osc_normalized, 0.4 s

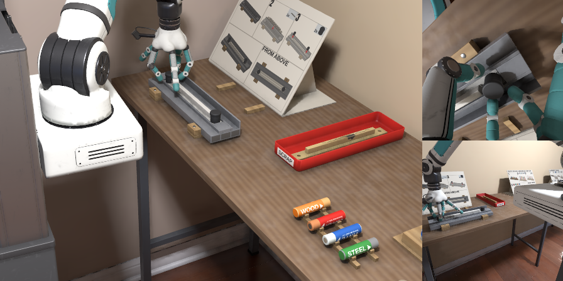R 444 487 918, 0 0 -100, 99 10 0, 46, tips 0 -31 146, 112 -36 129, 18 25 146, -18 25 146, -112 -37 129. Camera -212 -1262 1812, 35 78 -51, 92 -40 2

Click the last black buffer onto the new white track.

[-0.002, 0.000, 0.287, 0.000, 0.000, 0.000, 0.18, 0.000, -0.063, 0.004, 0.000, 0.000, 0.000, 0.028, 0.040, 0.000, -0.031, 0.042, 0.000, 0.000, 0.000, 0.000]
